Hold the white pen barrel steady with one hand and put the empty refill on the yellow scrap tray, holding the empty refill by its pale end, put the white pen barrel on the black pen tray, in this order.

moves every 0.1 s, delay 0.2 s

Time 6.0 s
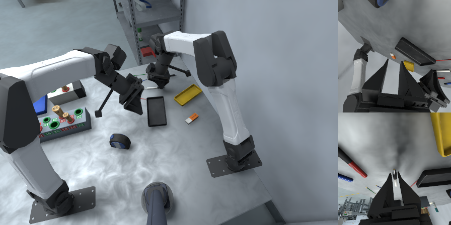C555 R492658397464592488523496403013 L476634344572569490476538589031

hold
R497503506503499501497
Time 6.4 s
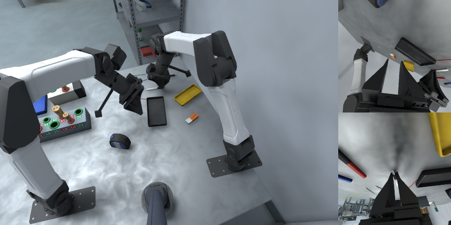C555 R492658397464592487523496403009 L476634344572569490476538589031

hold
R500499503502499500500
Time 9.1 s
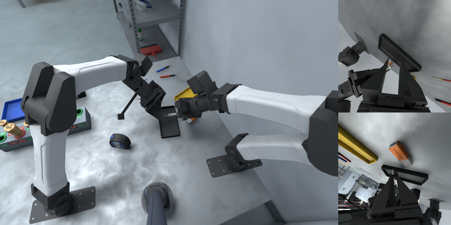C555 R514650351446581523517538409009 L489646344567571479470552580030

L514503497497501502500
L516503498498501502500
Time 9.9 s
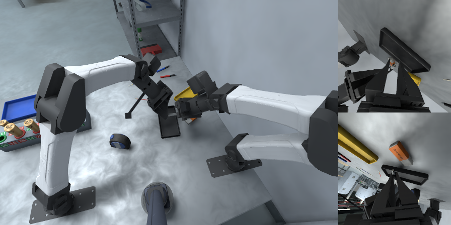C555 R514650351446581523517538409009 L495647344567571477472552581023

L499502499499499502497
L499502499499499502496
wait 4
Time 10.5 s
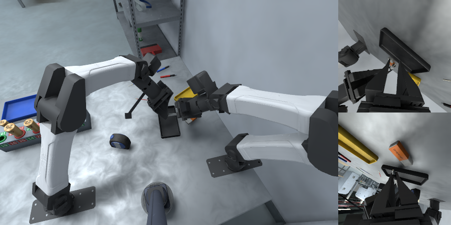C555 R514650351446581523517538409009 L495647344566571477472552580023

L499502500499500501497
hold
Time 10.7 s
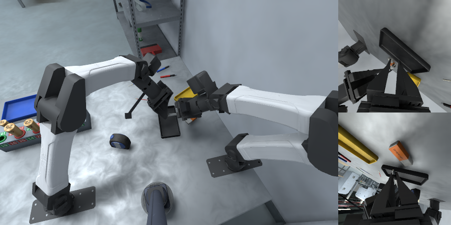C555 R514650351446581523517538409009 L495647344566571477472552580019

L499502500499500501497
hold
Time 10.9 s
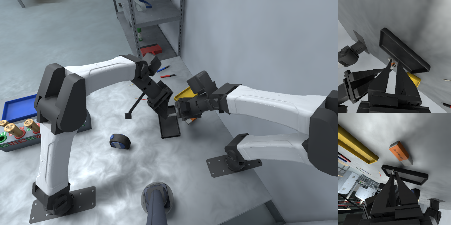C555 R514650351446581523517538409009 L495647344566571477471552580017

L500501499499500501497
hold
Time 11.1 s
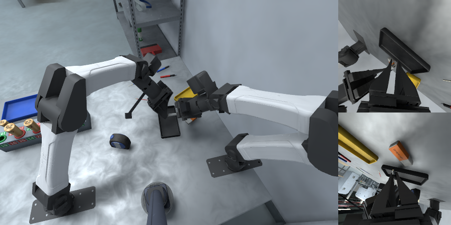C555 R514650351446581523517538409009 L495647344566571477471552580014

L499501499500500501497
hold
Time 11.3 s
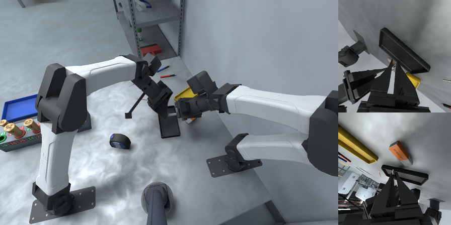C555 R514650351446581523517538409009 L495647344566571477471552580011

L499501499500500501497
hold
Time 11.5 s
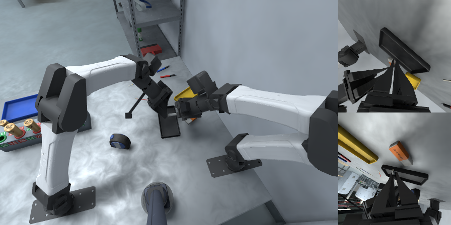C555 R514650351446581523517538409009 L495647344566571477471553580005

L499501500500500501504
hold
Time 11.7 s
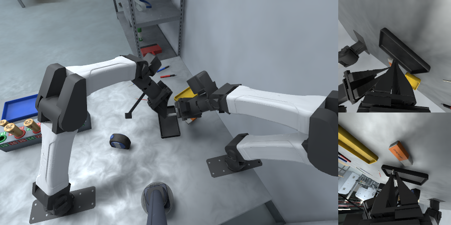C555 R514650351446581523517538409009 L495647344566571477471553580002

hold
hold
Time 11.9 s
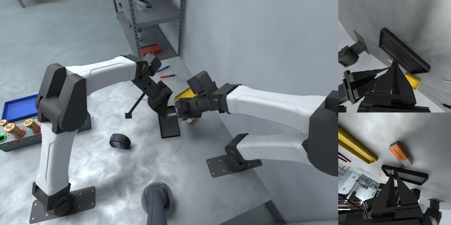C555 R514650351446581523517538409009 L495647344566571477471553580002

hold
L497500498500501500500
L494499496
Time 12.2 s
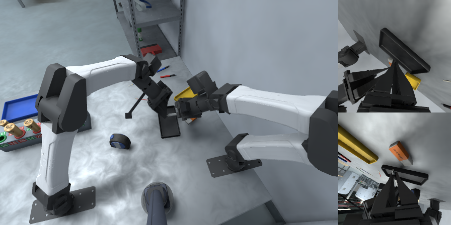C555 R514650351446581523517538409009 L495647344566571477471553580003

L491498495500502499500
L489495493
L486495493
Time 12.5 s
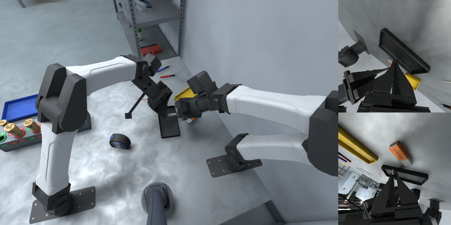C555 R517651354446581523517538409009 L498647346566571477471553580003

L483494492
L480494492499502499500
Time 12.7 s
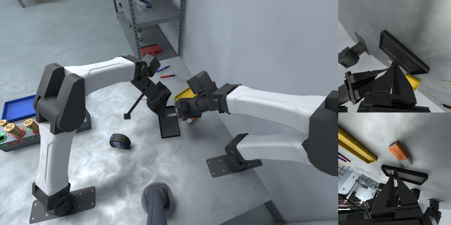C555 R514650351446581523517538409009 L493647343566571477472552580003

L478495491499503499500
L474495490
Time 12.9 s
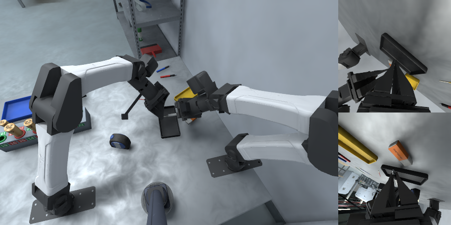C555 R514650351446581523517538409009 L490646342566571477472552580003

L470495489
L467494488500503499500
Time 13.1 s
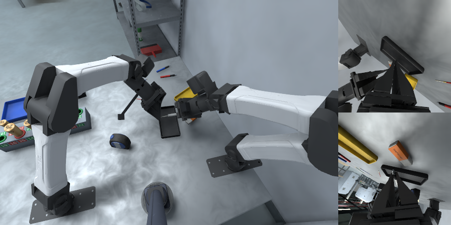C555 R514650351446581523517538409009 L487646342566571476472553580003

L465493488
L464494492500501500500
